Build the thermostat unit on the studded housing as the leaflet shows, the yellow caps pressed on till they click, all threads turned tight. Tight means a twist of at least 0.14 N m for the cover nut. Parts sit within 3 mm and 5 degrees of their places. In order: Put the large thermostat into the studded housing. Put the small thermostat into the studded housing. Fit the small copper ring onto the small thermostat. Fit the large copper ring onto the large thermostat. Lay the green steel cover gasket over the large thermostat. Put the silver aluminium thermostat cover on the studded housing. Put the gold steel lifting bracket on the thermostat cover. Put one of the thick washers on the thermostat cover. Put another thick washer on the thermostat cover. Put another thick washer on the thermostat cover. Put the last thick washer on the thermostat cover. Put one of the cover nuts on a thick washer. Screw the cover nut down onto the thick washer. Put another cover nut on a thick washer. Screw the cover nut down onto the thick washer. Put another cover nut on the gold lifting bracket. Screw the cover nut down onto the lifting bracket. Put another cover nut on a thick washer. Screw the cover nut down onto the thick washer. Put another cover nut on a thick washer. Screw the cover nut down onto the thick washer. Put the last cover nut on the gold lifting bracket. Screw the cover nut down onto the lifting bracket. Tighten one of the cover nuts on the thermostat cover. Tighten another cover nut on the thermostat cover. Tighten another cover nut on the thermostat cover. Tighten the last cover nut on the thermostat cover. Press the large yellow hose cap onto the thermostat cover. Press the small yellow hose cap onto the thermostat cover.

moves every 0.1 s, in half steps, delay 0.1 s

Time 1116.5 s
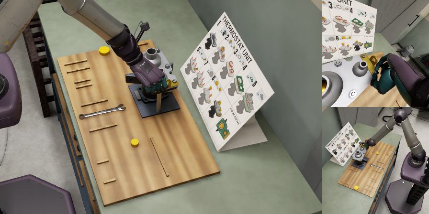C549 R509779515511599514580500440002t518535606i519559608m506544564r490541557l478541552e439659486

R497502500501534499500m500501499r499502499
R497502500503540497500
R497502500503540497500
R497502500503540497500
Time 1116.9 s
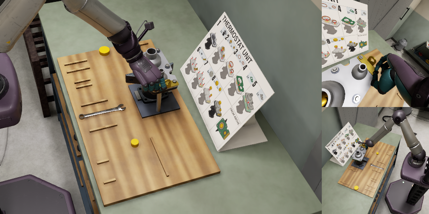C549 R509779515514598512566499425002t517536606i519559608m506545563r490542556l478541551e440660489

R497502500503540497500
R497502500503540497500
R497502500503540497500
R497502500503540497500
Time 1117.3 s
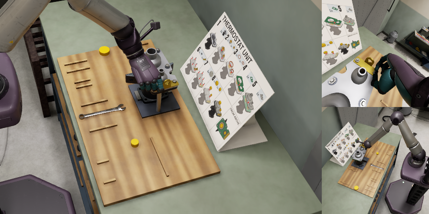C549 R509779515519598510548499412002t516536606i519559608m506545563r490543556l478541551e442663492

R497502500501542499500
R497502500501542499500
R497502500501542499500
R497502500503538497500
